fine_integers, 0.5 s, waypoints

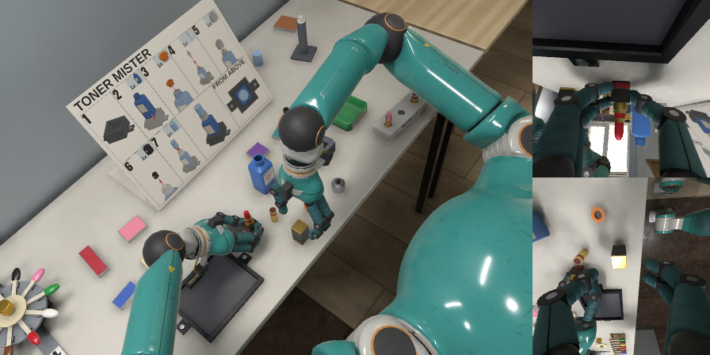R 381 89 885, 0 15 -99, -100 1 0, 64, tips 0 -41 145, 12 40 147, -12 39 147. L 486 142 823, -1 -73 -68, 100 -1 -1, 18, tips 0 17 145, 12 -19 146, -12 -18 146. Base. Camera 53 409 1665, 46 -37 -81, -76 -64 -14
38131,8856,88477,-21384,21510,1548,6385,0,-4129,14546,1151,3995,14658,-1152,3936,14662,48550,14241,82295,17469,17343,-7670,1824,0,1691,14492,1152,-1851,14570,-1152,-1835,14576,0,0,0

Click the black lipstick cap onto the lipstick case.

38258,8654,87429,-20792,21176,2425,5636,0,-3679,14546,1152,3545,14658,-1152,3486,14662,48563,14169,82305,17478,17358,-7677,441,0,-1540,12768,1151,905,13295,-1151,836,13291,-54,-23,1
